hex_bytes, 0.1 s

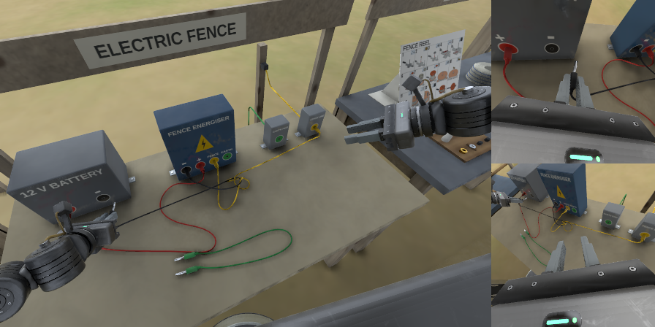R 260 381 413, -76 57 33, 40 1 92, 30. L -381 583 292, -11 63 77, 99 0 13, 12. Base. Camera 681, 0 77 64, 100 0 0

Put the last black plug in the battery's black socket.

800800800800800800B927E17A38408A2804770FEF800800800
